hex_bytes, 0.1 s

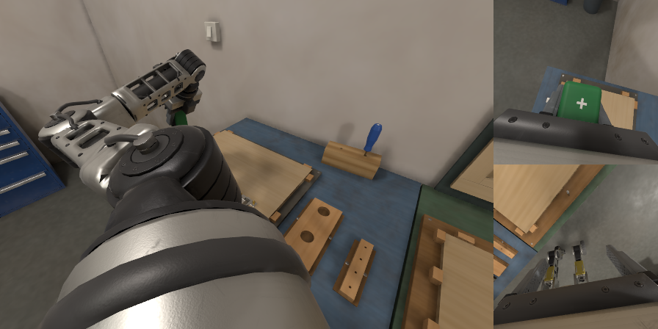R 363 256 -138, 0 100 0, 31 0 -95, 110. L -235 294 610, -45 83 34, 60 0 80, 42. Base. Head 72 39. Camera 1306, 0 63 78, 100 0 0

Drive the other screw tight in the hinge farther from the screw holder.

8008008008008008000007707FF7997E57FE82BB5B800800800800800
